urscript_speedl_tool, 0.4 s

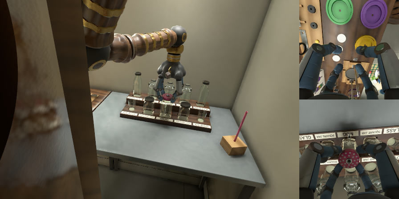R 118 360 733, 0 100 0, -50 0 87, 59, tips 0 -39 179, 40 0 179, 0 39 179, -39 0 179. L -497 326 710, 0 100 0, 65 0 -76, 59, tips 0 39 179, 40 0 179, 0 -39 179, -39 0 179. Base. Camera 493, 3 47 88, 100 -7 0

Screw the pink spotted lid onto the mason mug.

speedl(in_tool([0.000, -0.001, 0.001, 0.00, 0.00, 0.96]), a=5) # right
rq_move(184) # right
set_thumb([0.000, 0.002, 0.000]) # right
set_index([-0.004, 0.000, 0.000]) # right
set_middle([0.000, -0.006, -0.002]) # right
set_ring([0.006, -0.001, -0.003]) # right
speedl(in_tool([0.000, 0.000, 0.000, 0.00, 0.00, 0.00]), a=5) # left
rq_move(178) # left
set_thumb([0.000, 0.000, 0.000]) # left
set_index([0.000, 0.000, 0.000]) # left
set_middle([0.000, 0.000, 0.000]) # left
set_ring([0.000, 0.000, 0.000]) # left
set_base([0.000, 0.000, 0.000])
